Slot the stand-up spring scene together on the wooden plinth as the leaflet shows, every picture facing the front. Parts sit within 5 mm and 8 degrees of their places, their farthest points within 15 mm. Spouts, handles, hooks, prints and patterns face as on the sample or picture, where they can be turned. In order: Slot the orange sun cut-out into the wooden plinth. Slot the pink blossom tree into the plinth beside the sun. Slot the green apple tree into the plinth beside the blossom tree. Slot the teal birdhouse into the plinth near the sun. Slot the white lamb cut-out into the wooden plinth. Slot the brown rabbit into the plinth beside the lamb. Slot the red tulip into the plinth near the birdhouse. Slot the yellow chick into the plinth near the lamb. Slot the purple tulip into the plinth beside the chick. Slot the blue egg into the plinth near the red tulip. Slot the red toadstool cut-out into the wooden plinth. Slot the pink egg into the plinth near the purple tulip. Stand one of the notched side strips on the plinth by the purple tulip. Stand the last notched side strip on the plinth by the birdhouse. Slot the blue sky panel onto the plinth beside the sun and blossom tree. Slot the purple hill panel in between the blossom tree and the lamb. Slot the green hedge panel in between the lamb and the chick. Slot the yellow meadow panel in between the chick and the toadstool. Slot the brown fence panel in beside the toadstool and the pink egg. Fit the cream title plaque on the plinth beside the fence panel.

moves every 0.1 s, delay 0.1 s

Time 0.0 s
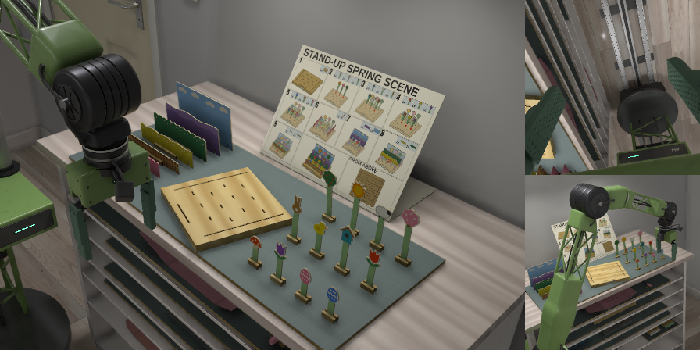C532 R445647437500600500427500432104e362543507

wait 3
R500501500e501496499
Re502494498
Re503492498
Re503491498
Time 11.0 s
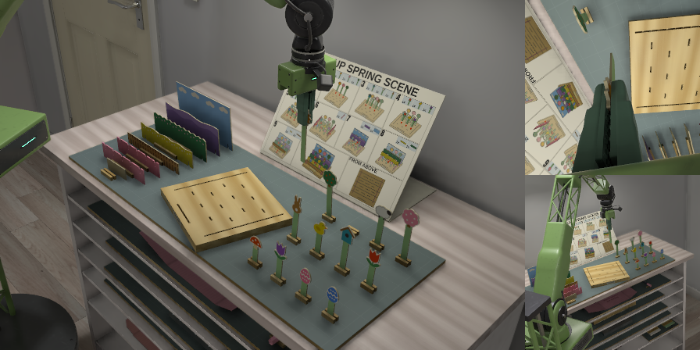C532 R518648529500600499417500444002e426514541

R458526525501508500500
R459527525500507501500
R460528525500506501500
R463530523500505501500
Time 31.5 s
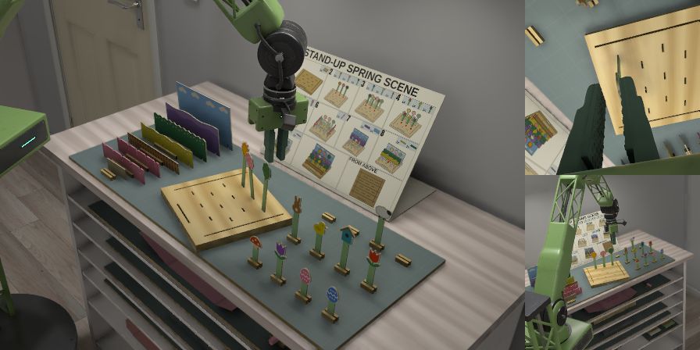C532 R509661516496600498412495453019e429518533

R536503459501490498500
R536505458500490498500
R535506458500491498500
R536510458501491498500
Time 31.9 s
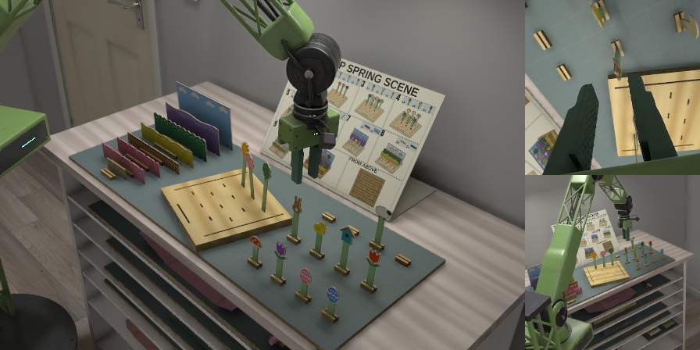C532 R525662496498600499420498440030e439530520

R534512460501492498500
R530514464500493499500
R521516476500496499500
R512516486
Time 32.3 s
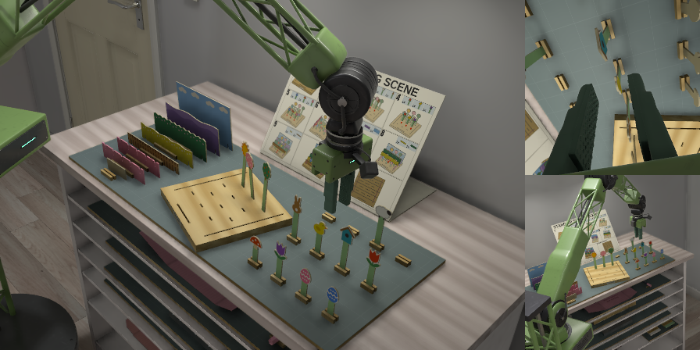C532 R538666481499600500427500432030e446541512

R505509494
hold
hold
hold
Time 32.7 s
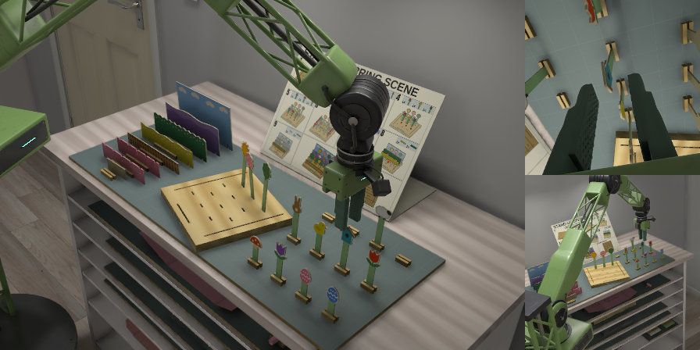C532 R541671477500600500427500431030e448546509

R500506501
R500512501
R500521500
R500527500
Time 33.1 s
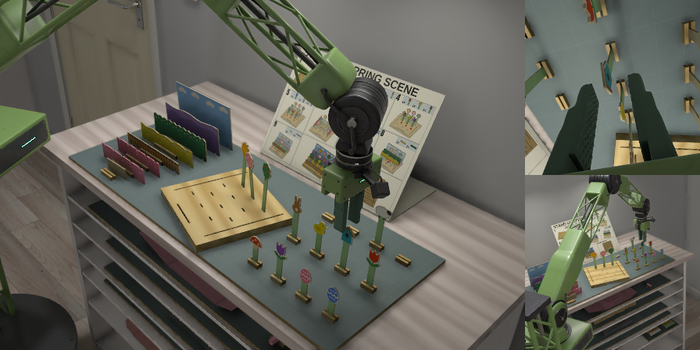C532 R541673477500600500427500431030e449547509

R500524500
R501515500
R500506500
hold
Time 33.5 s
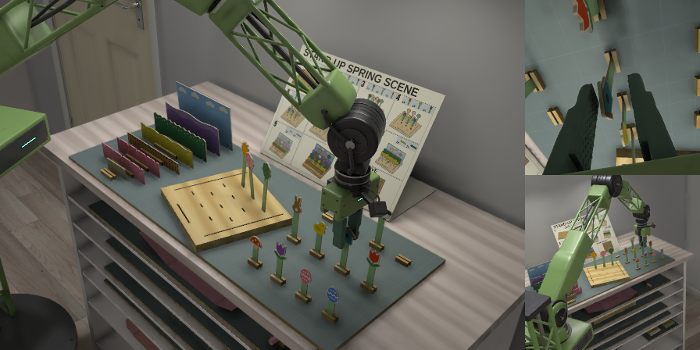C532 R541683477500600500427500431030e452551508

hold
R500500500500500500470
R500500500
hold
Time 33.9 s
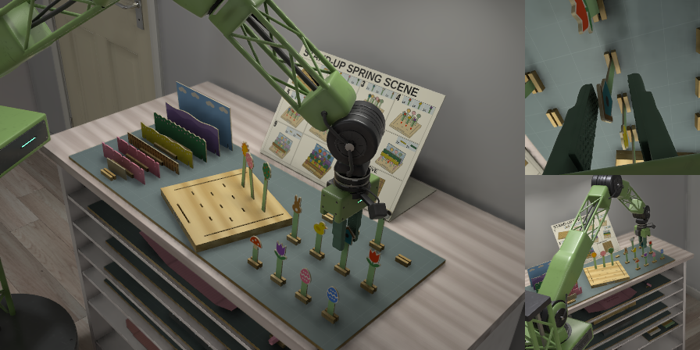C532 R541683477500600500427500431028e452552508

hold
hold
hold
hold
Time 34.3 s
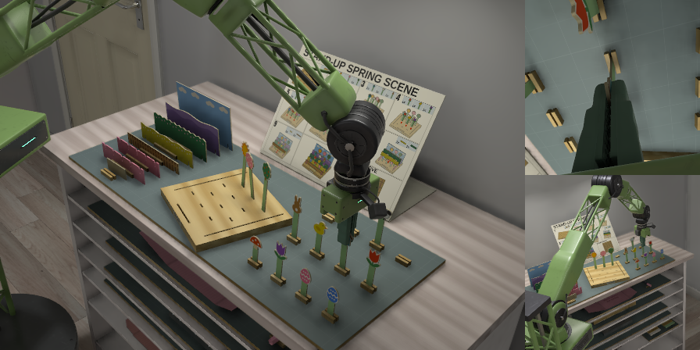C532 R541683477500600500427500431002e452551508

hold
hold
hold
R500490500
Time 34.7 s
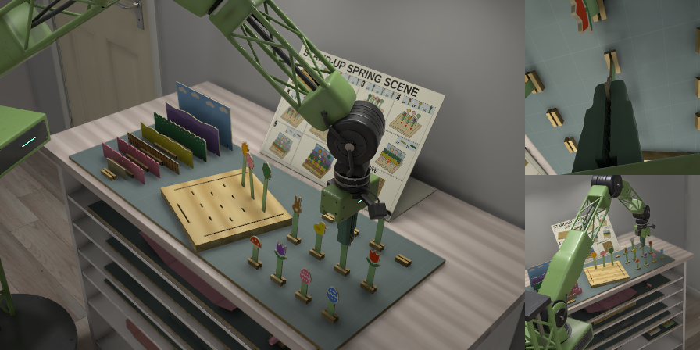C532 R541683477500600500427500431002e452551508

R500477500
R498461502
R496452505
R488450512
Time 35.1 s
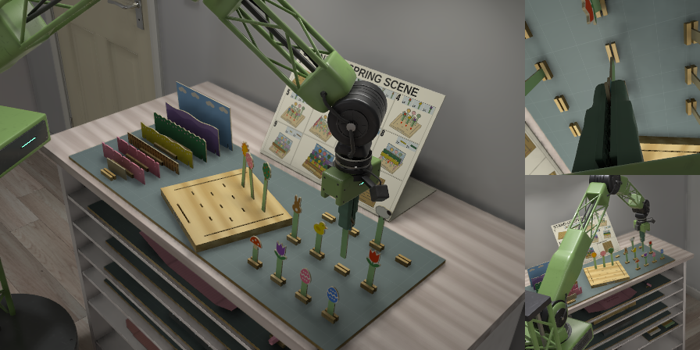C532 R540671478500600500427500431002e449546509

R481453520500501501500
R475460528500503501500
R470468533500504500500
R466475536500505500500
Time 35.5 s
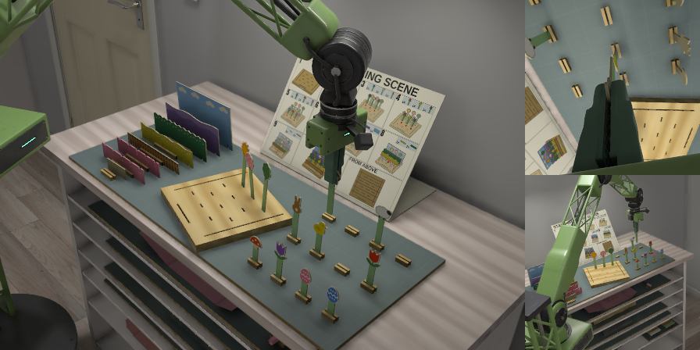C532 R530651490500600500425500434002e435527518

R464480539500506500500
R463485540500506501500
R463487541501506501500
R463490541501506501500
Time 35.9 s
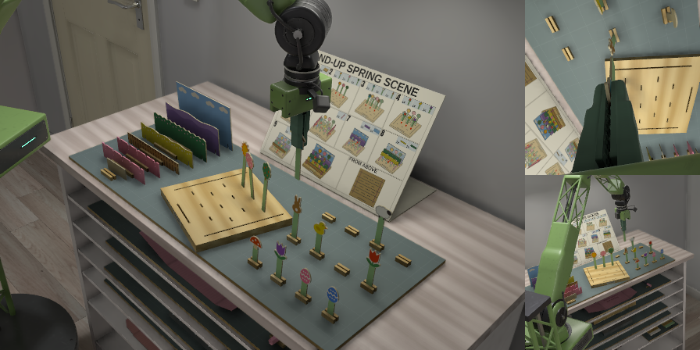C532 R514644507501600500419500441002e423513529

R462493541500507501500
R462496541500507500500
R462497541501506500500
R462501541501506501500
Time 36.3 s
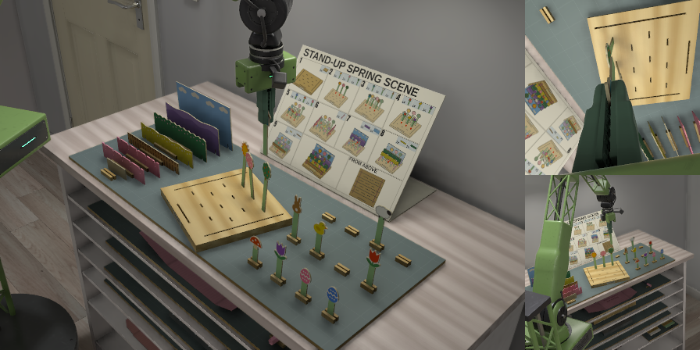C532 R498641525501600500414501449002e411503539

R463507541500506501500
R465516539500505500500
R467525535500504500500
R476537526
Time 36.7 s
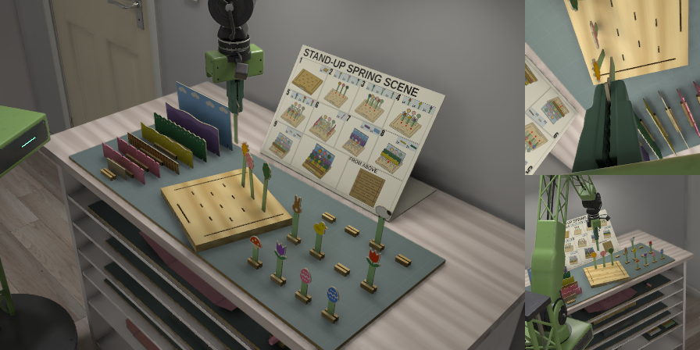C532 R483648542501600499410500456002e406499548

R484547518
R492552509
R497550503
R500539500
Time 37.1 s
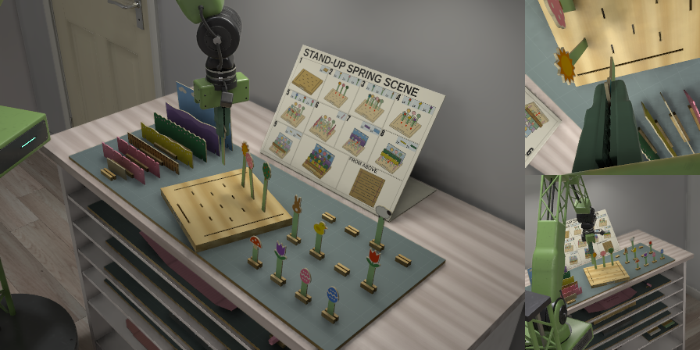C532 R479669547500600500410500456002e418507550

R500526500
R500512500
hold
hold
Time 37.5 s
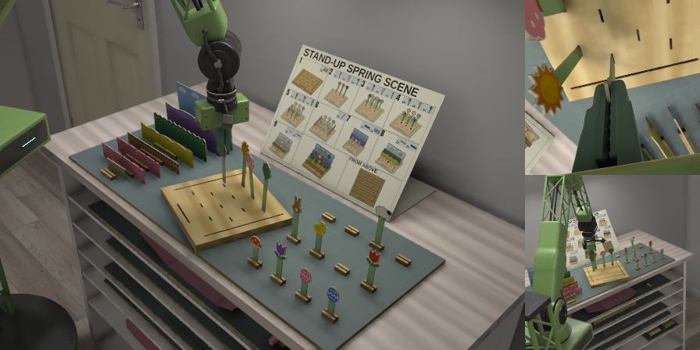C532 R479676547500600500410500456002e423511550

hold
R500503500
R500505500
R500506500
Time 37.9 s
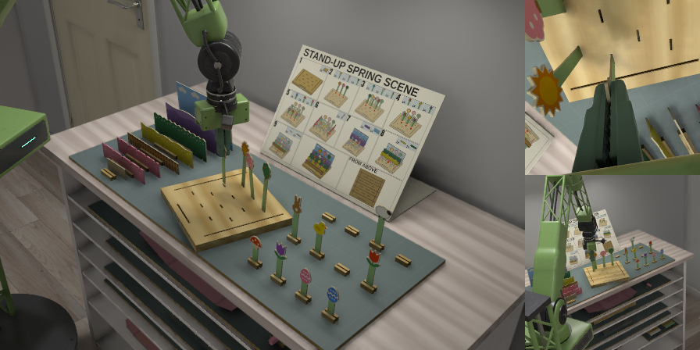C532 R479677547500600500410500456002e424511550

R500505500
R500504500
R500505500
R501507501499500503500
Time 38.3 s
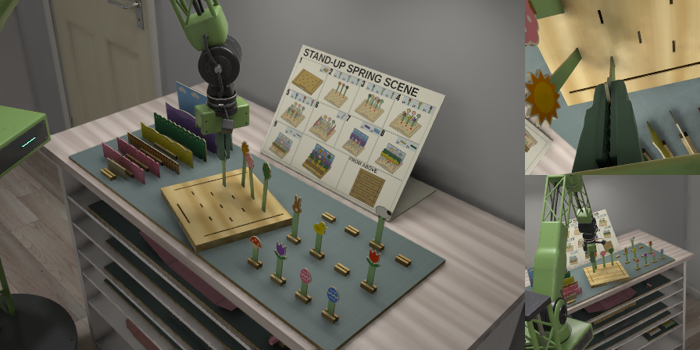C532 R479679547500600500410500456002e426513550

R502508501498500505500
R502505501
hold
R500501500
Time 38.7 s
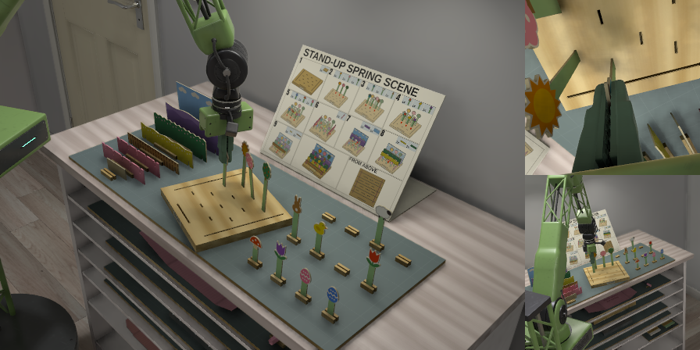C532 R479681547496600498410495456002e429515551

hold
R500501500500500501510
hold
R500500500500500500500
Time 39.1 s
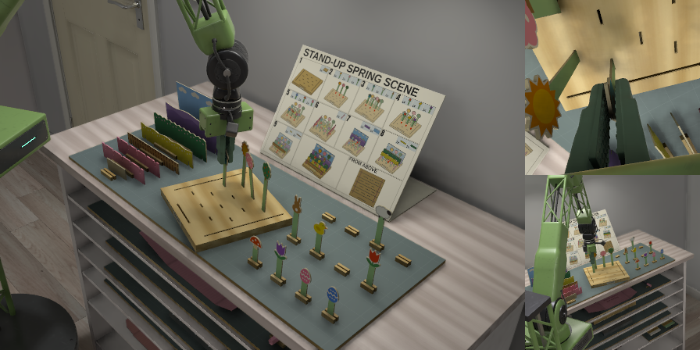C532 R479681547495600498410495456016e429516551

hold
hold
hold
R500490500
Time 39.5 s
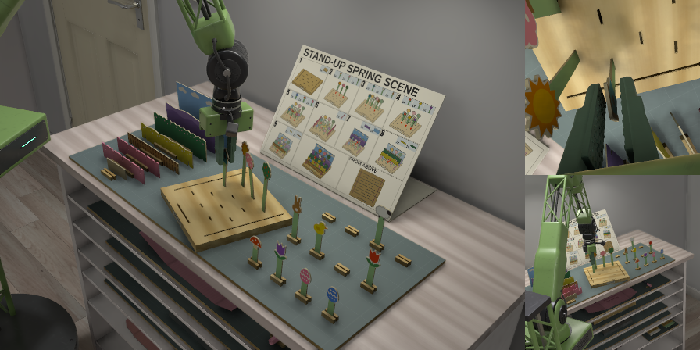C532 R479681547495600498410495456016e429516551

R502479500
R504465499
R510457497
R521459489500499500500
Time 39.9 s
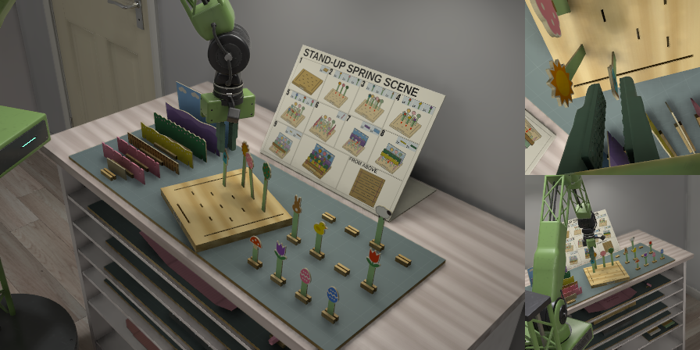C532 R482668547495600498410495456016e420508551

R534470480500498500514
R544484474500496500500
R546491473500495499500
R547497472501494499500
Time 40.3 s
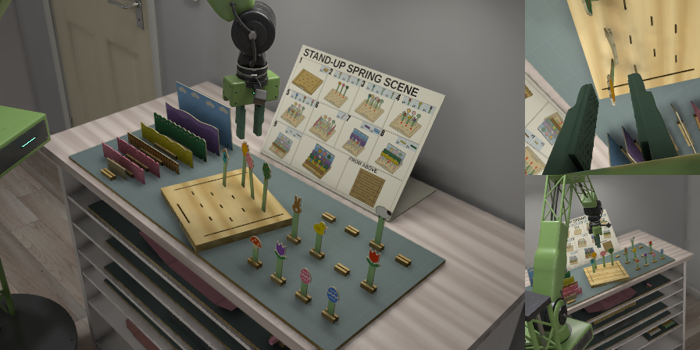C532 R496659538496600498412495452030e420509547

R547501472501494499500
R547505471500494499500
R547506472500494498500
R547507471500494498500
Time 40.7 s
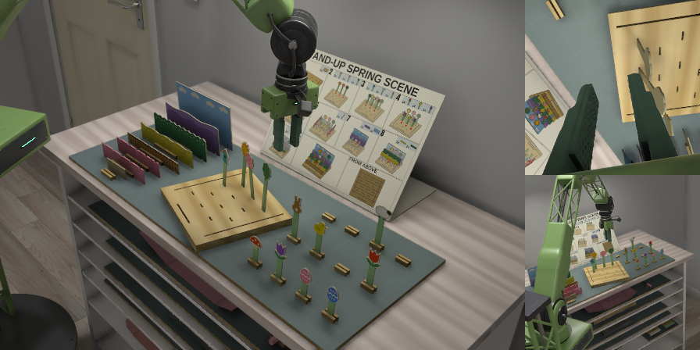C532 R516659526497600498417496445030e431518539

R546508471500494498500
R547509472501494499500
R546510472501494499500
R546512472500494498500
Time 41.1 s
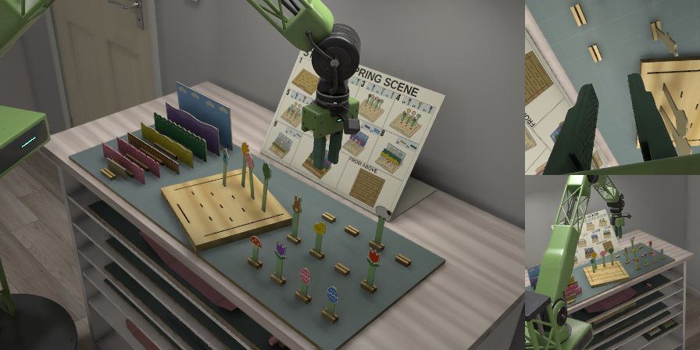C532 R538663511498600500423498436030e445535530

R545512472500494498500
R544513473500496499500
R540516476500497499500
R528517483
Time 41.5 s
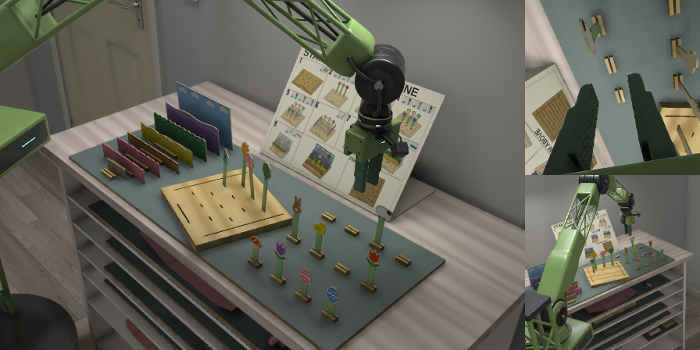C532 R557669499499600500427499431030e457552522

R516514489
R507508496
hold
hold
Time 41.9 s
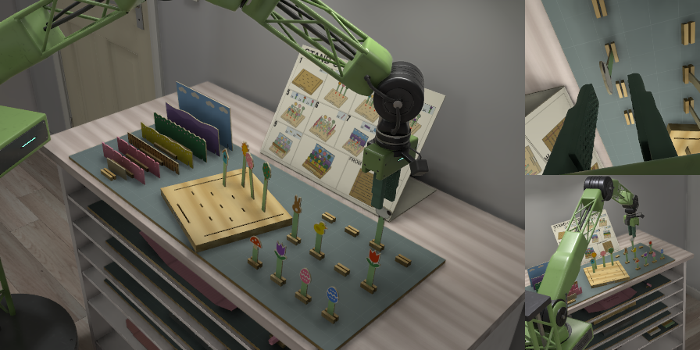C532 R561673496500600500428500431030e460558520

R500499500
R500501500
R500505500
R500512500
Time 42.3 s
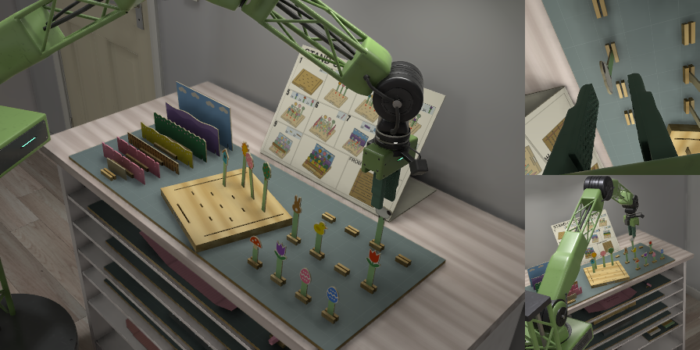C532 R561673496500600500428500431030e460558520

R500523500
R500530500
R501527500
R500518500
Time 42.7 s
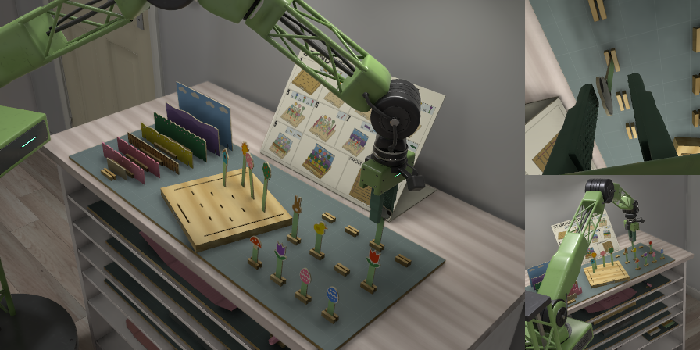C532 R561683496500600500428500431030e463562520

R500507500
hold
hold
R500500500500500500470
hold
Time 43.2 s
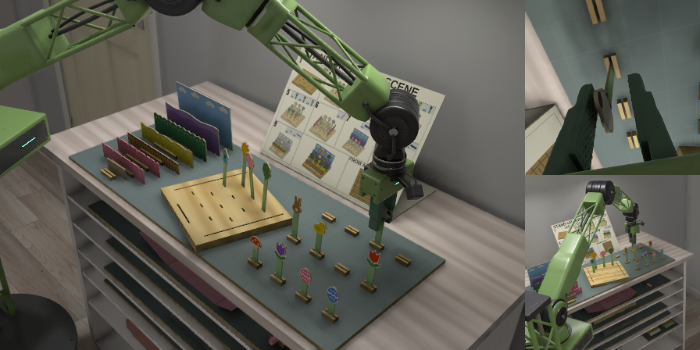C532 R561686496500600500428500431030e464564520

hold
hold
hold
hold
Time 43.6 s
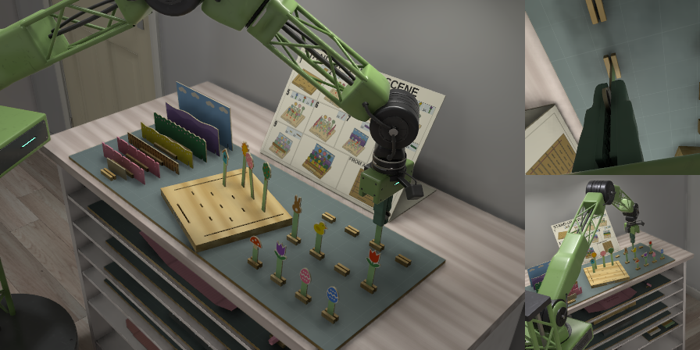C532 R561686496500600500428500431002e464564520

hold
hold
hold
hold
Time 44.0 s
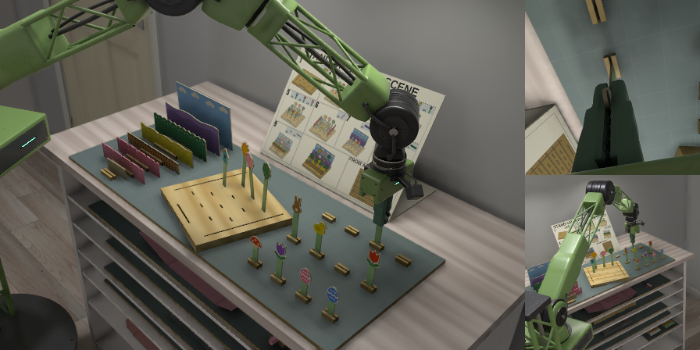C532 R561686496500600500428500431002e464564520

R499490501
R497479502
R487468506500501500500
R475464511
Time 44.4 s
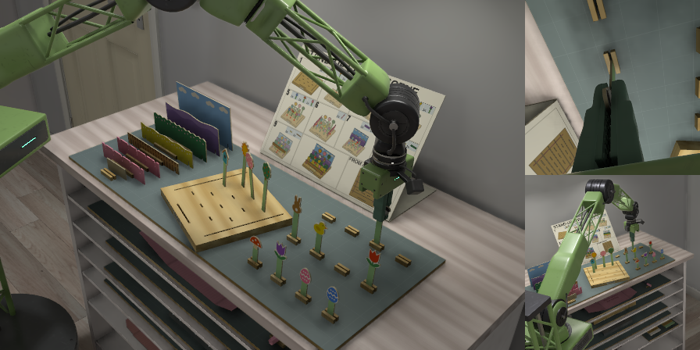C532 R560682497500600500428500431002e462562520

R465463517500503500500
R460467519500505500500
R458472520500505501500
R456474521501505501500
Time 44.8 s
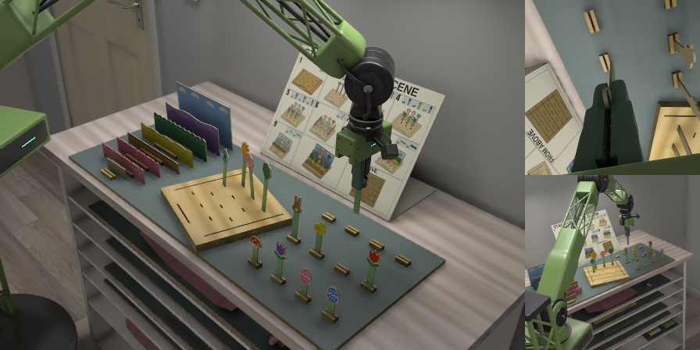C532 R545666505501600499424500435002e447538526

R455475522501506501500
R454476522500507501500
R454478522500507501500
R454479522500506501500
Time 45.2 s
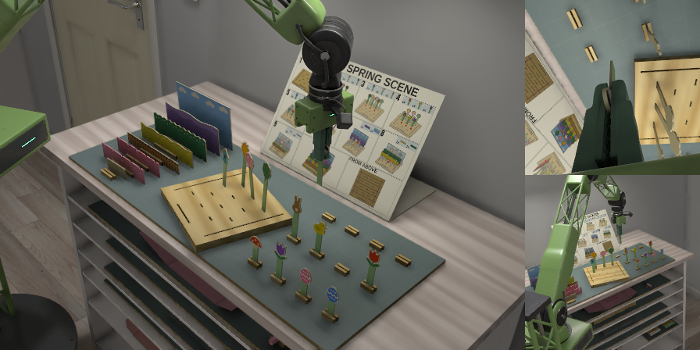C532 R526655514501600500418500442002e432520533

R453481522500506501500
R453484523500506500500
R452489523500507500500
R451495523501507501500
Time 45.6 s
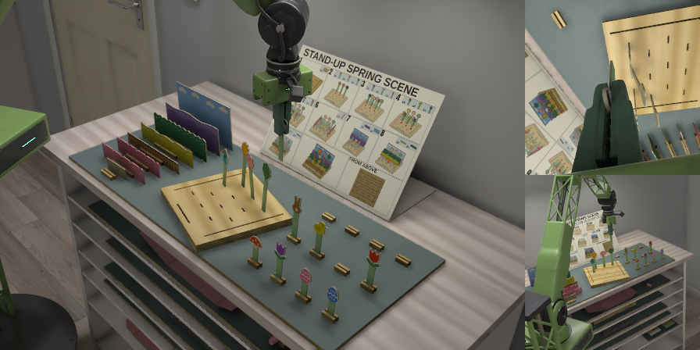C532 R505647524501600499413501450002e417507539

R454508522501505501500
R460522520500503501500
R473538513
R486549506
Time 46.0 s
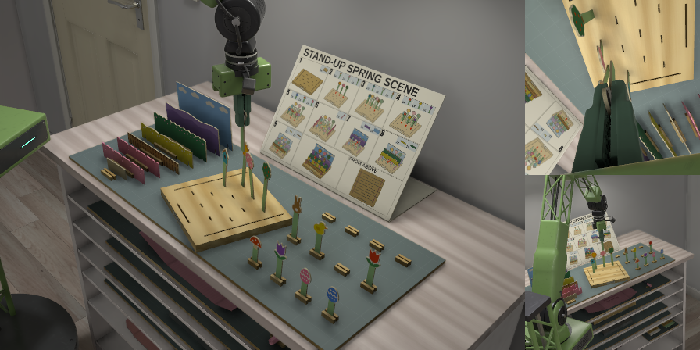C532 R487653534501600499410500456002e413503543

R496553502
R499549501
R500538500
R501525500
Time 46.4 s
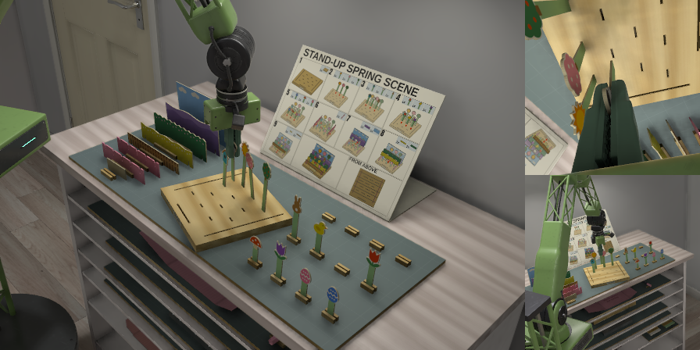C532 R485675535500600500410500456002e426514542

R500511500
hold
R500500500
hold
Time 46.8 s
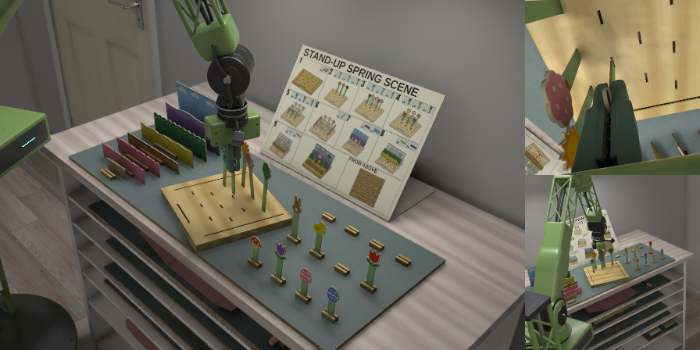C532 R485679535500600500410500456002e428515542

R500501500
R500503500
R500505500
R500505500
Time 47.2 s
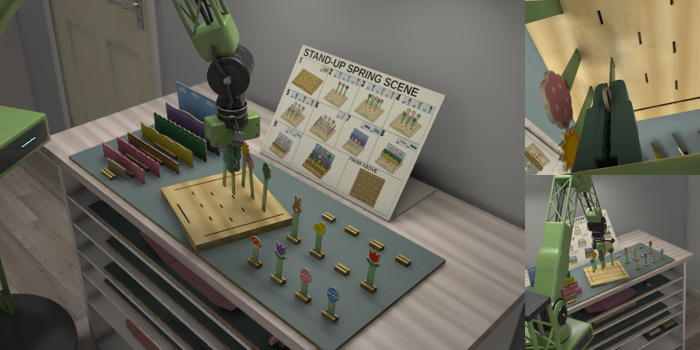C532 R485680535500600500410500456002e429516541

R500504500
R500505500
R500506500
R499507500502500497500
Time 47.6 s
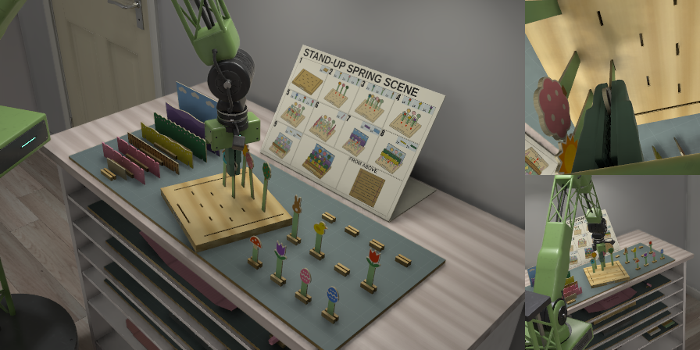C532 R485682535500600500410500456002e430517541

R498507500503500495500
R498504499
hold
hold
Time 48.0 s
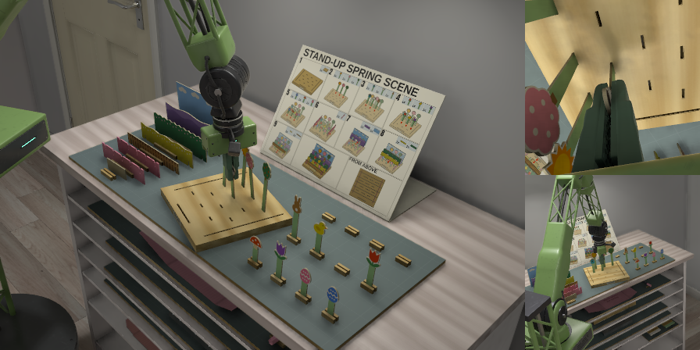C532 R484684535505600502410505456002e430518540

R500501500500500500510
hold
hold
hold
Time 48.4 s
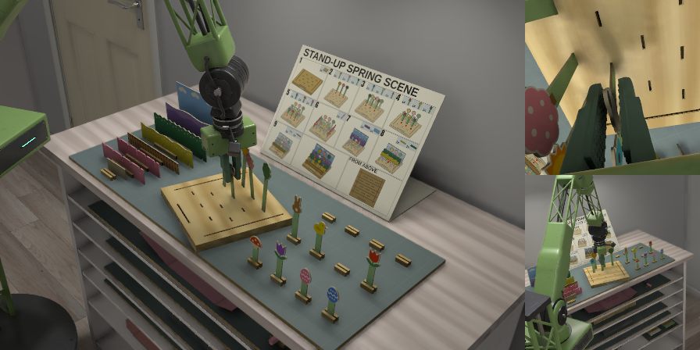C532 R484685535505600502410505456016e430518540

hold
hold
R500491499
R499481499
R498467499
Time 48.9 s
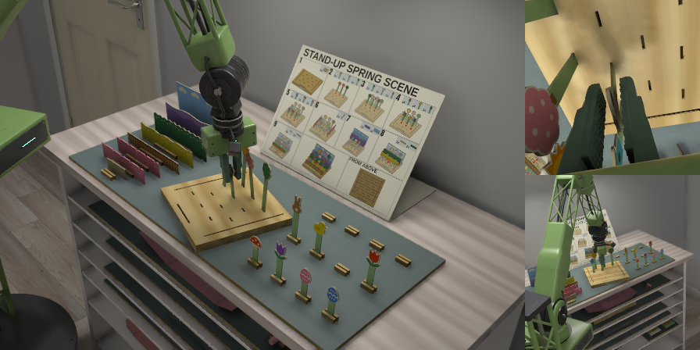C532 R484682534505600502410505456016e428515540

R499459498
R505458493500499500500
R514465486500498500514
R525478476500494501500
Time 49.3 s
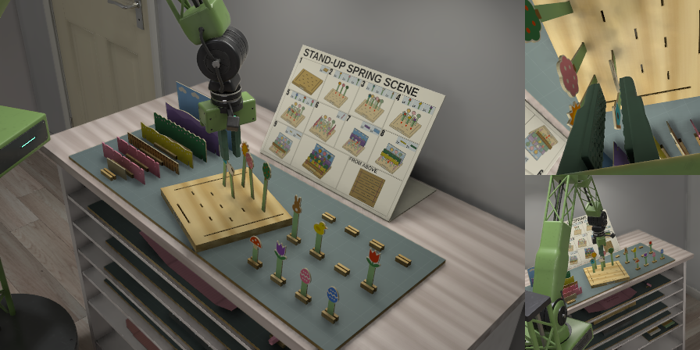C532 R485667533505600502411505456016e418508540

R533488469499491502500
R537497466499490502500
R537503467499489501500
R537506466499489501500
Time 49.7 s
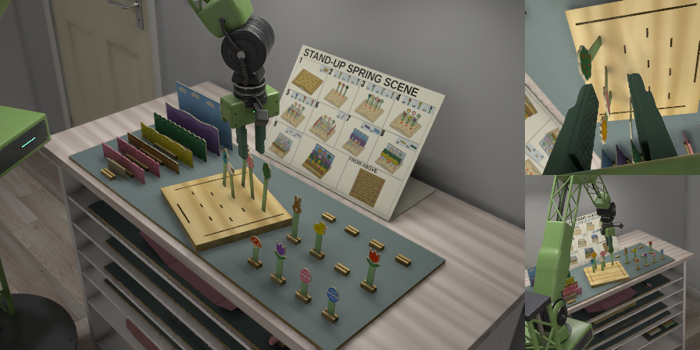C532 R497661521502600502416503446030e421511534

R536509467499490501500
R534513469499492501500
R530515472499493500500
R521516481499496500500
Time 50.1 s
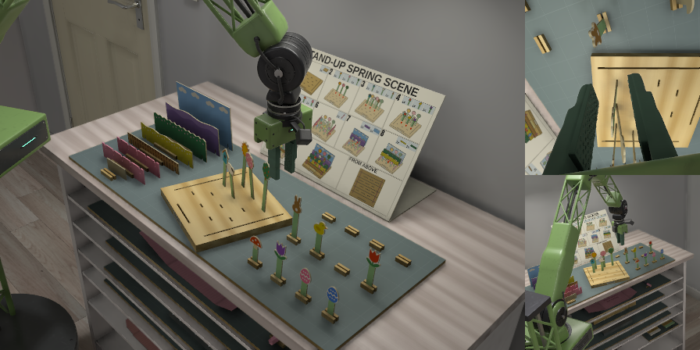C532 R514665505500600501426501433030e434524524

R511514491
R504508497
hold
hold
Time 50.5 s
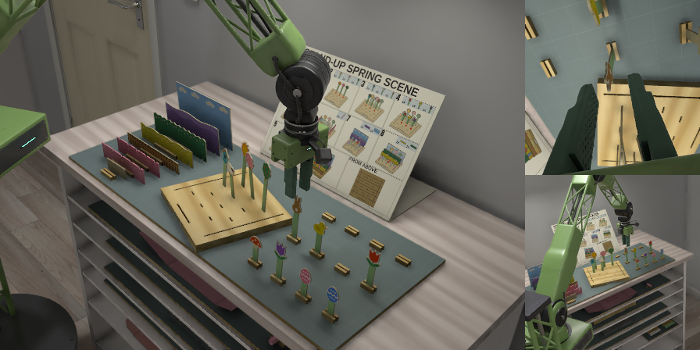C532 R519670501500600500427500431030e437528522

hold
R500506500
R500512500
R500522500
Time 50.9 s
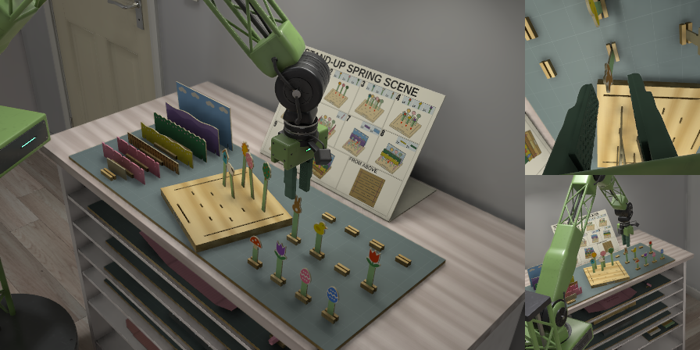C532 R518671501500600500427500431030e438528522

R500528501
R500525500
R500516500
R500507500
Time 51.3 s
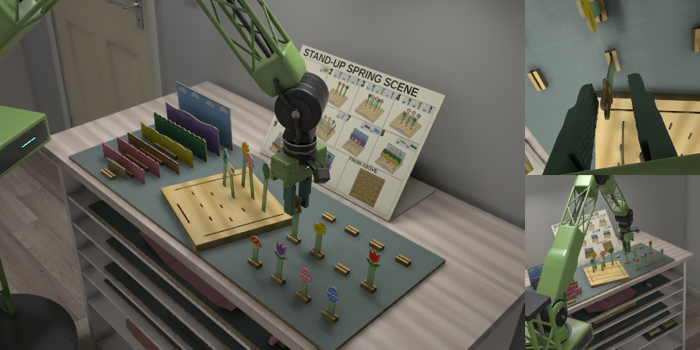C532 R518682501500600500427500431030e443534521

hold
hold
R499499500500500500470
hold
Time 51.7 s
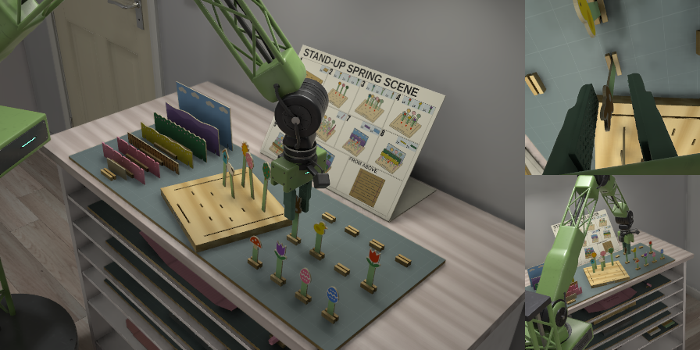C532 R519683501500600500427500431030e443534521

hold
hold
hold
hold
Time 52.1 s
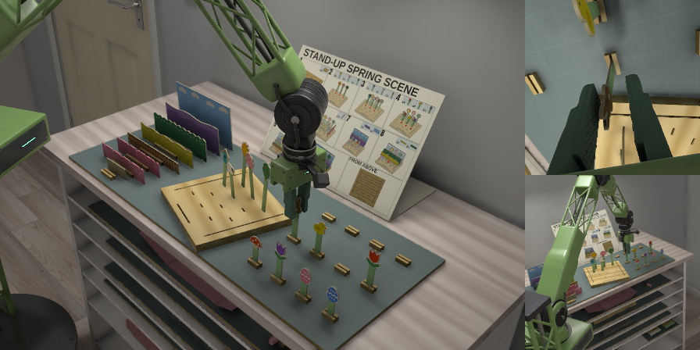C532 R518683501500600500427500431020e443534521

hold
hold
hold
hold
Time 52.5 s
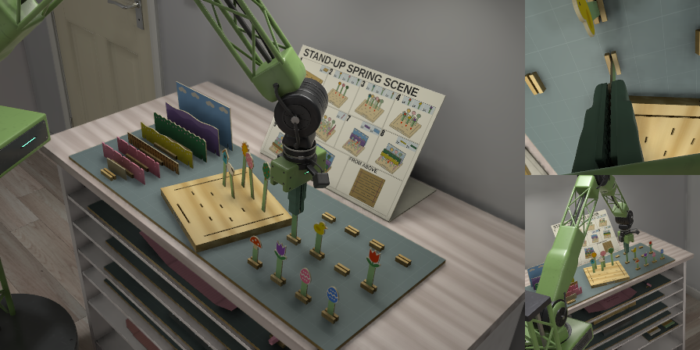C532 R518683501500600500427500431002e443534521

hold
hold
R500490500
R500478500
